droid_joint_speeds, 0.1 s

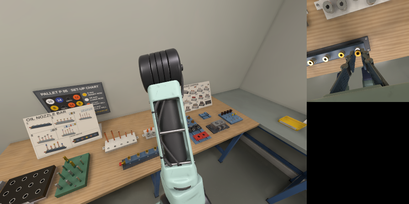R joints -3 28 -26 125 23 31 -40, 393 -131 99, 0 0 -100, 0 -100 0, 19. Torso joints 404. Base. Camera 2 102 740, 77 -31 -55, -37 -93 0

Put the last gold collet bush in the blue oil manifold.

[0.06, 0.08, 0.07, 0.00, 0.06, -0.08, -0.05, 1.00, 0.000, 0.000, 0.000, 0.00]
